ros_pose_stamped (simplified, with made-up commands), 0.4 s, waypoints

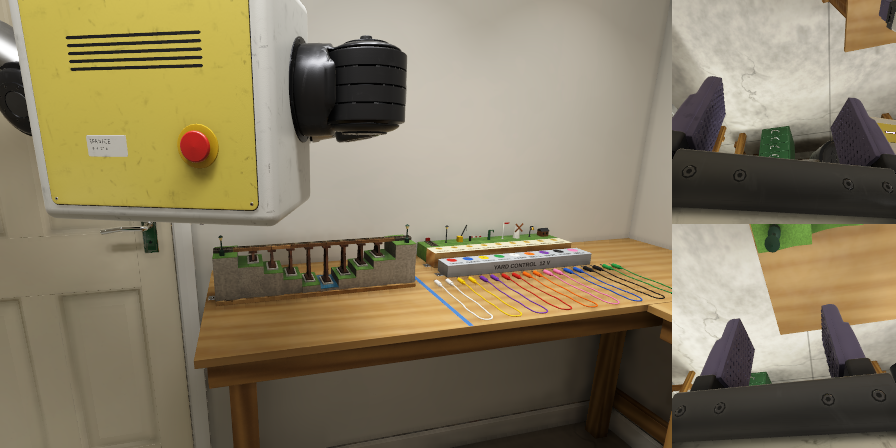R 361 140 239, 0 0 -100, 38 -92 0, 60. L 302 410 602, 0 0 -100, 0 -100 0, 94. Base. Camera -502 -285 444, 96 16 -24, 16 -99 0
right_pose: {position: {x: 0.3606, y: 0.1399, z: 0.2391}, orientation: {x: -0.981, y: -0.194, z: -0.002, w: 0.000}}
right_gripper: {position: 0.0601}
left_pose: {position: {x: 0.3022, y: 0.4096, z: 0.6024}, orientation: {x: 1.000, y: 0.000, z: 0.000, w: 0.000}}
left_gripper: {position: 0.0940}
base: {forward: 0.0000, left: 0.0000, turn_left: 0.000}

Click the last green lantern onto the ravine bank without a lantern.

right_pose: {position: {x: 0.3586, y: 0.1394, z: 0.2392}, orientation: {x: -0.981, y: -0.196, z: 0.000, w: 0.003}}
base: {forward: 0.0000, left: 0.0001, turn_left: 0.000}
